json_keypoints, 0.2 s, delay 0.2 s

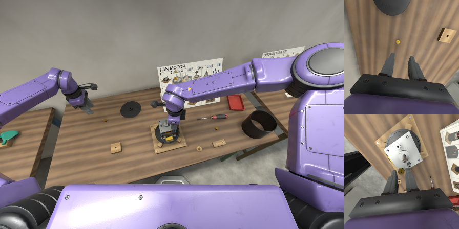R 397 -9 188, 0 0 -100, 99 -11 0, 23. L 502 451 171, 1 0 -100, -97 -26 -1, 38. Base. Head 0 57. Camera 120 1 713, 54 0 -84, 0 -100 0
{"right": {"points": [397.1, -9.6, 308.5, 375.9, -7.1, 188.5, 418.5, -11.8, 188.5]}, "left": {"points": [501.1, 450.8, 291.4, 474.0, 443.9, 171.2, 529.7, 458.7, 171.6]}, "base": [0.0, 0.0, 0.000], "head": [0.002, 1.001]}

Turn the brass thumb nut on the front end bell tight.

{"right": {"points": [397.3, -9.7, 308.3, 386.0, -27.7, 188.2, 407.4, 9.4, 188.3]}, "left": {"points": [501.0, 450.5, 291.4, 474.1, 443.7, 171.1, 529.7, 458.5, 171.7]}, "base": [0.1, 0.0, 0.000], "head": [0.002, 0.999]}
